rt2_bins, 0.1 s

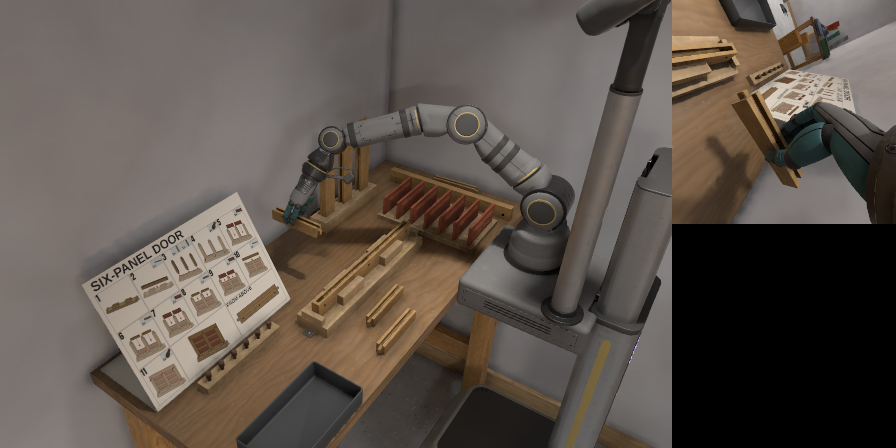R 575 301 176, 31 0 -95, -5 100 -1, 17, tips 14 23 105, 18 53 105, 4 52 105. Base. Camera -220 1212 979, 49 -67 -56, -81 -59 0

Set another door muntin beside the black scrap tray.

0 114 141 125 128 128 128 249 128 128 128 128 128 128 128 128 128 128 128 128
